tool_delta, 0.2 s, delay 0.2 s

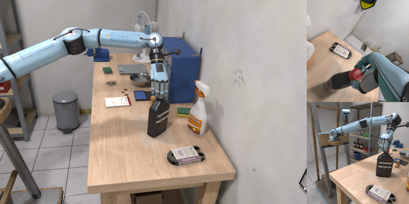R 71 544 1027, 1 100 1, 21 1 -98, 32, tips 14 23 124, 21 70 126, 4 69 125, -12 62 122, -28 65 109. Camera 1649, 3 50 87, 100 -6 0

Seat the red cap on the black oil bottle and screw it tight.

R498499505499499541485t503521495i499487497m501492498l500500500
